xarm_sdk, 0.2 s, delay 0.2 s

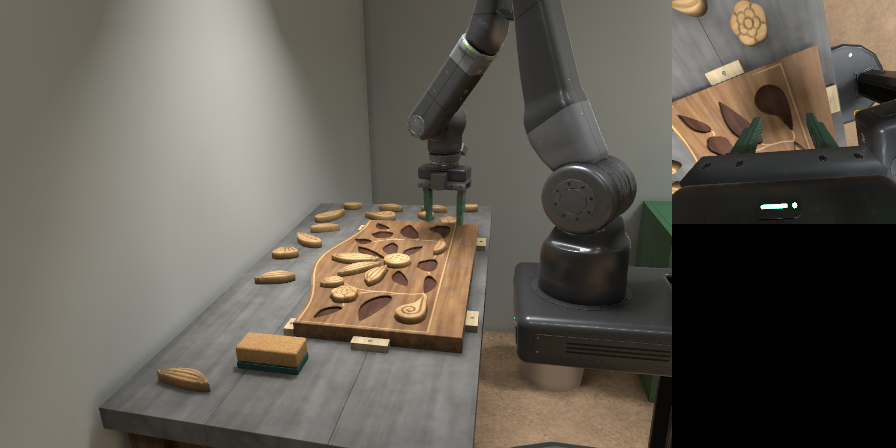R 324 -231 866, 1 1 -100, -96 26 0, 63. Base. Camera 213 954 1259, 29 -90 -32, -96 -28 -7
arm.set_servo_cartesian([324.3, -230.6, 865.8, -179.8, 0.5, -105.4])
arm.set_gripper_position(490)
base.move(0.0, 0.0, 0.0)

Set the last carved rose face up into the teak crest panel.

arm.set_servo_cartesian([326.0, -332.8, 863.2, -180.1, 0.0, -116.5])
base.move(0.0, 0.2, 0.0)
